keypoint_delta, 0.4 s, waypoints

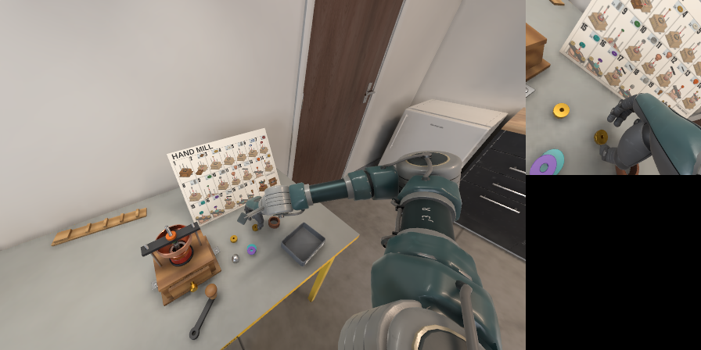R -29 537 411, 0 100 1, -55 -1 83, 38, tips 15 20 124, 24 73 125, 7 73 125, -10 40 66, -21 39 59. Base. Camera 586, 0 61 79, 100 0 0

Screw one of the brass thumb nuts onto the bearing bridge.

R499534500498501503503501496t500500500i500500500m500500500r500500500l500500500 B500500500
